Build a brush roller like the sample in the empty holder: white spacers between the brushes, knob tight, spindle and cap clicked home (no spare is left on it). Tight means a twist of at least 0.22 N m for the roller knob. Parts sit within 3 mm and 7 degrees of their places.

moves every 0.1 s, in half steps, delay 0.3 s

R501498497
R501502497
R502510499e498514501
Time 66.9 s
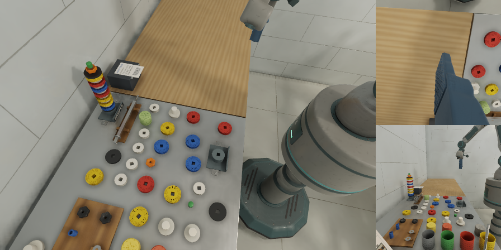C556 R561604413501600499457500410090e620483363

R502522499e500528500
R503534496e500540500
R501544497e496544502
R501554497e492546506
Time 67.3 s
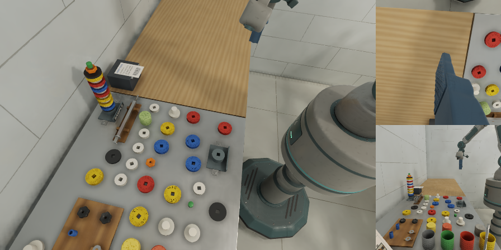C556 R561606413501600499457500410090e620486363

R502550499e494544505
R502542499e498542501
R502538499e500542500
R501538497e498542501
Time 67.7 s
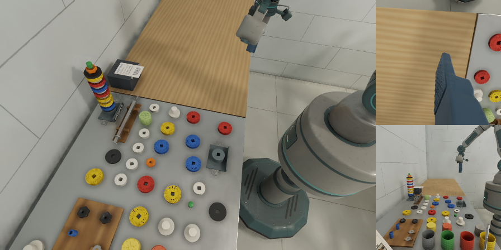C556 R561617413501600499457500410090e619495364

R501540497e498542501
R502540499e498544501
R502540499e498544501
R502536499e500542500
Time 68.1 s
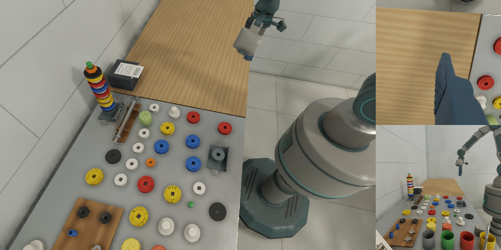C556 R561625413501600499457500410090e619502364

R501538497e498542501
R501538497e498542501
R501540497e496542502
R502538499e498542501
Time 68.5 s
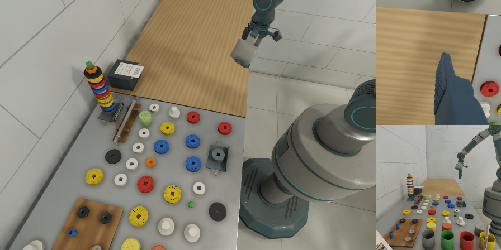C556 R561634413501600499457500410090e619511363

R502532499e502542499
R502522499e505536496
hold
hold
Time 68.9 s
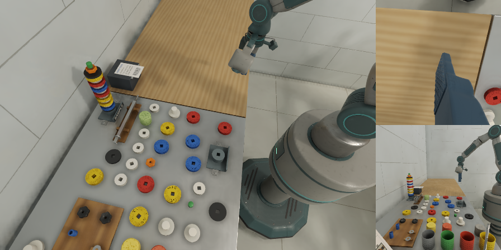C556 R561643413501600499457500410090e619520363

hold
R501502497
hold
R501498497500500500460
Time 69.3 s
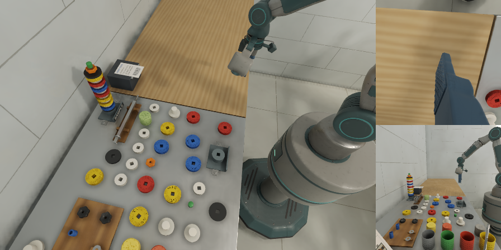C556 R561644413501600499457500410090e620524363

R496490497498498501460
R489484496496496500460
R471484494491490500460
R447490490484482499476
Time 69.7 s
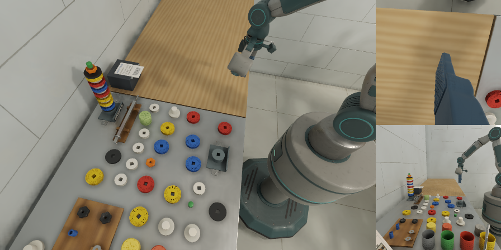C556 R561644412501600499457499410072e620524363

R418500482476472500500
R396512473471464503500
R382522465468456507500
R377528461468454513500
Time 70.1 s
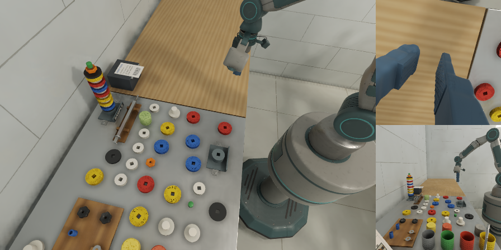C556 R550642411502599488469489406025e612528368

R372530460469452520500
R373530460475450525500
R371528462479448531500
R370524465484448535500
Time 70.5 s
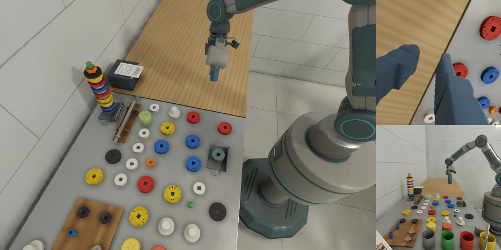C556 R524648403502594466503466406025e591540378

R369520469490448541500
R369516471495448546500
R376510474499448546500
R383506475501450545500
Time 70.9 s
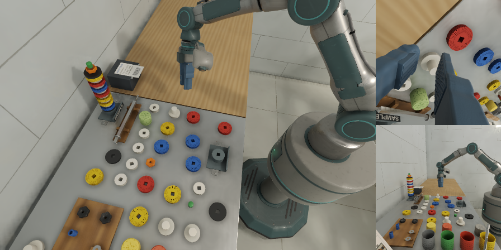C556 R499653397498589455541460418025e578552382

R391502473502454546500
R400502474503456544500
R413502471504458543500
R426504471505462538500
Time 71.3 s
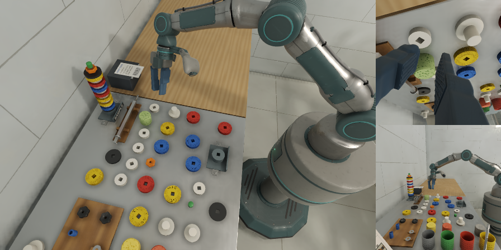C556 R471656391486586450581481445025e562572383

R440506470503468532500
R451510468503474527500
R468514475503484520500
R485512480502492512500
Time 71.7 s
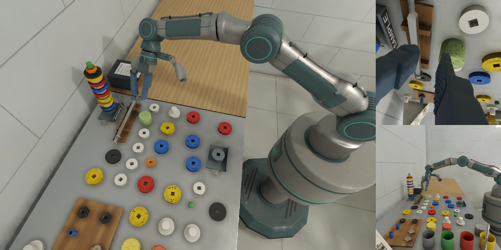C556 R454658385479582447596506471025e554585382

R497506488
hold
R502498500
hold
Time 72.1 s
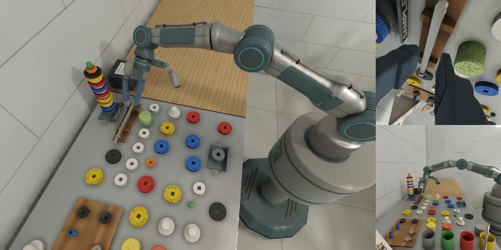C556 R449661380476581446597515480025e552589380

hold
R500506494
R493516488
R487532483
R485540481500502500500
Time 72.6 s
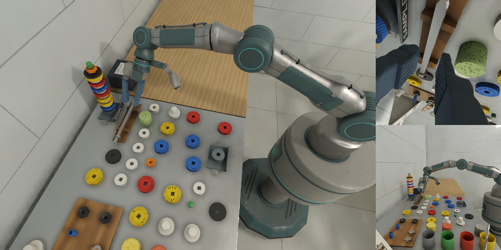C556 R449661380476581446597515479025e551589380

R487538485
R491528490
R496518496
R498508498
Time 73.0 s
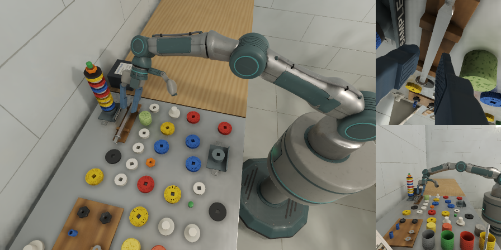C556 R445669377476581447597515479025e549596379

R500502500
hold
R504498500
hold
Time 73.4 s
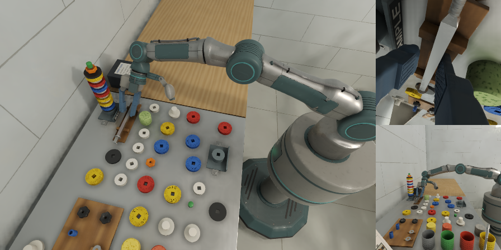C556 R444672376476581447597515478025e548600379

R504496500500500500475
hold
hold
hold
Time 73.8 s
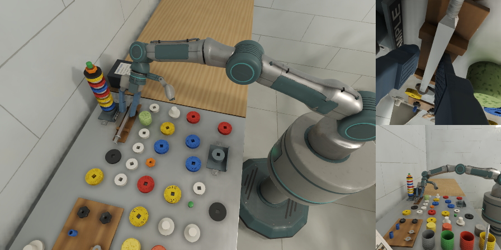C556 R444672376476581447597515478025e548601379

hold
R504488500
R504474500
R506454498500500500500
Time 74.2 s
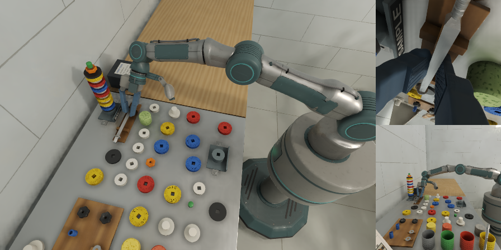C556 R444672376476581447597515479011e547601379

R512438493502502496500
R533436482505504484500
R558438467508506471500
R583442453515508460500
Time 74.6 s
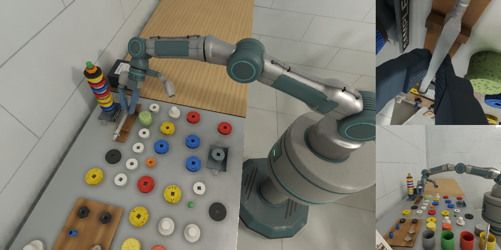C556 R444665376477582447597513478011e548596378

R603444445523510451500
R615444445530508450500
R619444448535504455500
R621442452540500461500
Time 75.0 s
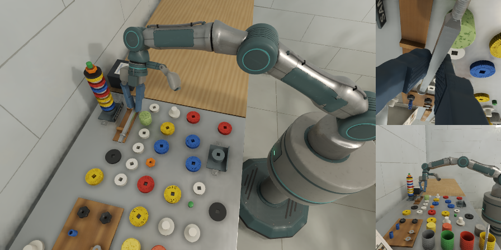C556 R460653367497591458595490472011e553578369

R620442454544496466500
R619444452548490471500
R618446451550486474500
R616446450552484479500
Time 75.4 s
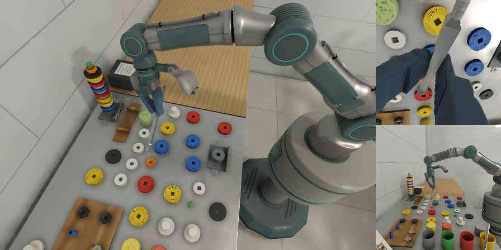C556 R484642357523596486590473465011e562559354

R614446451556482483500
R611448449560482488500
R610448450561482494500
R597452455559480500500
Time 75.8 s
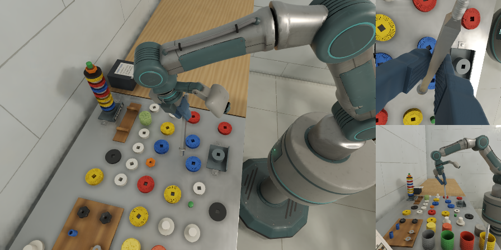C556 R508631346537589526590474464011e575545338

R581456462554482505500
R561466472543484507500
R545478480533486508500
R530492488520490507500
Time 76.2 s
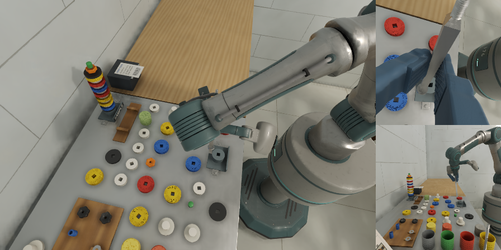C556 R528622337530569566594489469011e590537325

R518502491512496505500
R509504496
R504500499502500500500
hold
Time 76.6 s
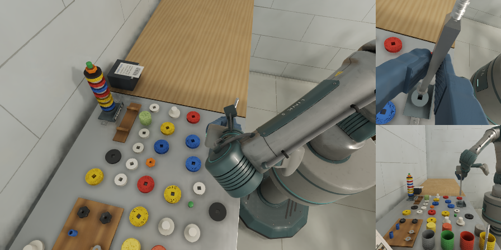C556 R535620334520557579597500475011e595535320

hold
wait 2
R504496501
R506494500
hold
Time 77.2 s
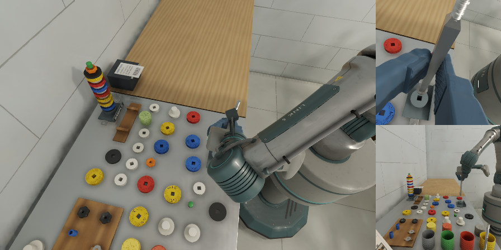C556 R535620334521557580597500475011e594535320

hold
hold
R502510500
R501526498500498500500
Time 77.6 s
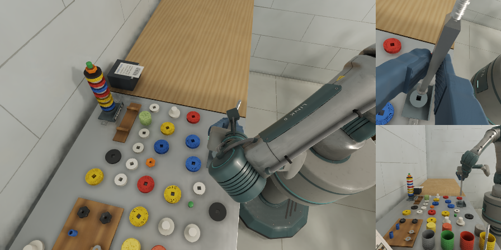C556 R535620333520557580597500475011e595535320

R501542496
R501548496501498498500
R501542498
R502528500
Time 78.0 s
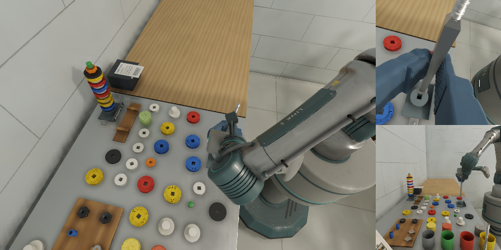C556 R535625333520557580597500476011e593537318

R504512501
hold
hold
hold
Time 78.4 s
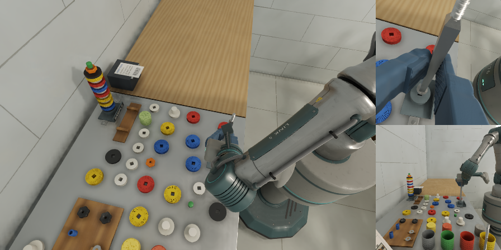C556 R535633333520556580597499477011e589539316

R502498501
R502502501
R502506501
R502508500
R502506500
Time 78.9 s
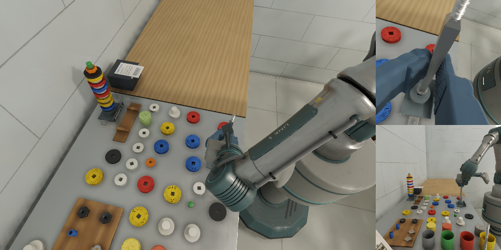C556 R535633333520556580597499477011e589539317

R502506502
R502506502
R502508502
R502506500
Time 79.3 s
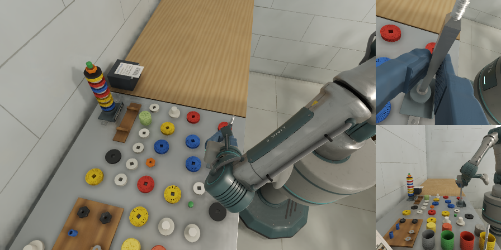C556 R535635333520556580597499477011e588540316

R504506499
R504506499
R502508501
R502508501
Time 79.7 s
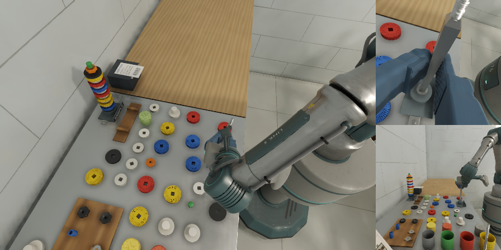C556 R535638333520556580597499477011e587541315

R502506501
R502496501
hold
hold
